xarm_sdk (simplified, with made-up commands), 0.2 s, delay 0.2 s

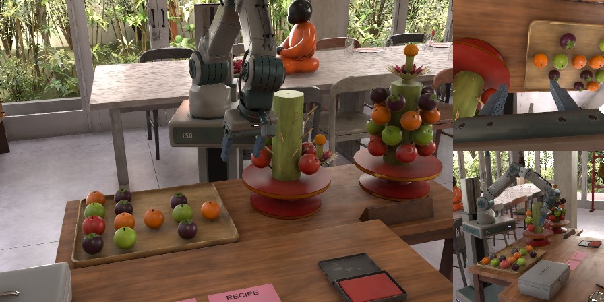R 558 131 210, -33 -24 -91, 48 -88 6, 71. Base. Camera 1507 182 590, -93 -8 -37, -8 100 -2
arm.set_servo_cartesian([558.1, 130.9, 209.6, 176.3, 23.6, 27.0])
arm.set_gripper_position(552)
base.move(0.0, 0.0, 0.0)

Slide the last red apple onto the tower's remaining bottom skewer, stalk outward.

arm.set_servo_cartesian([576.2, 28.3, 186.5, 175.3, 17.0, 15.0])
base.move(-0.2, 0.0, 0.0)
